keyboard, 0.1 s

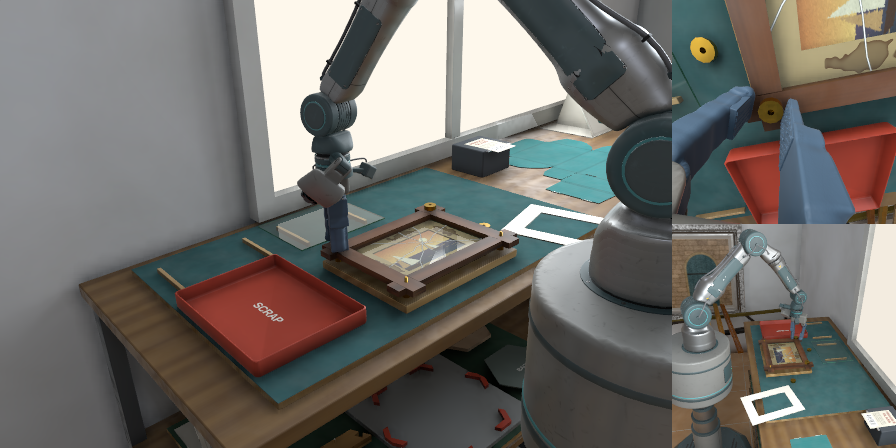R -22 485 1004, 2 100 -6, 20 -6 -98, 32. Base. Camera 557, -2 40 91, 100 6 0

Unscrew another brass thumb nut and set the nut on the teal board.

> a3 e13
